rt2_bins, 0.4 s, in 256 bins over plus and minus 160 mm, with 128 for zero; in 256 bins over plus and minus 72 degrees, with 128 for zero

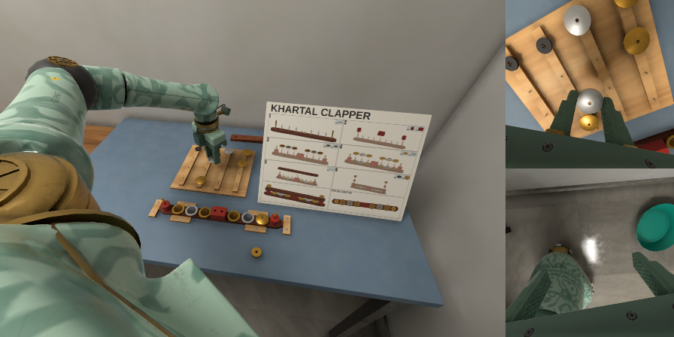R 47 -493 764, -1 0 -100, -72 -69 1, 110. L 428 526 891, 1 1 -100, -8 -100 -1, 32. Base. Head 43 46. Camera 116 55 1401, 51 48 -72, 68 -73 0

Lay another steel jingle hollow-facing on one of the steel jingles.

0 128 128 128 128 128 128 0 113 76 135 128 128 101 255 128 128 128 128 128
